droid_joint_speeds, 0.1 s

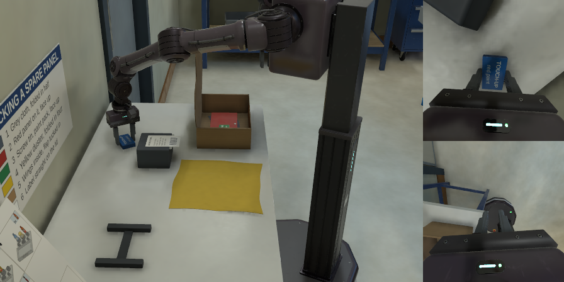R joints 119 89 -130 134 -81 -8 5, 302 -331 952, 0 0 -100, -77 -64 0, 22. L joints 81 24 -120 45 -59 17 83, 607 285 816, 0 0 -100, 57 82 0, 49. Torso joints 782. Base. Camera -401 1549 1714, 40 -77 -50, -89 -46 0

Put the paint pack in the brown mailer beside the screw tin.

[0.00, 0.01, 0.00, 0.01, -0.01, 0.00, 0.00, 0.80, 0.18, 0.08, -0.11, 0.22, -0.01, 0.05, 0.11, 0.60, -0.001, 0.000, 0.000, 0.00]
